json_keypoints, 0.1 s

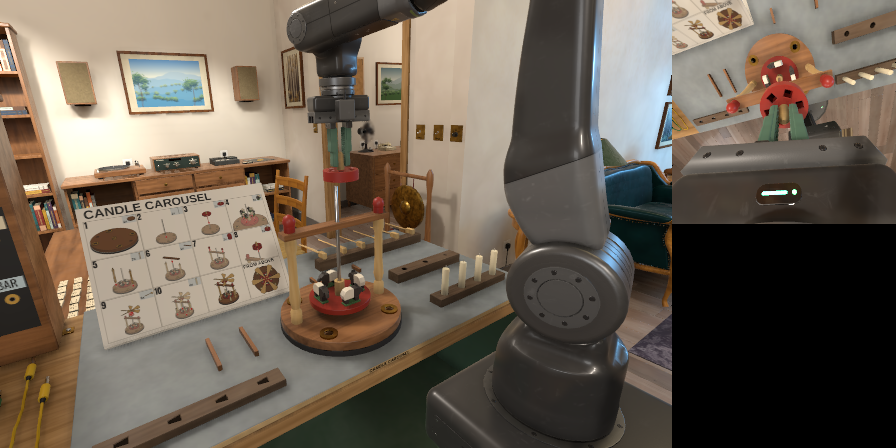R 479 62 1223, 0 0 -100, -19 -98 0, 14. Base. Camera -129 443 1319, 82 -49 -31, -53 -85 -4
{"arm": {"points": [478.9, 62.5, 1342.9, 482.5, 79.0, 1222.9, 476.2, 45.7, 1222.9]}, "base": [0.0, 0.0, 0.000]}

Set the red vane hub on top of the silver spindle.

{"arm": {"points": [472.9, 77.2, 1340.5, 474.9, 87.5, 1220.5, 471.1, 67.4, 1220.5]}, "base": [0.1, 0.0, 0.000]}
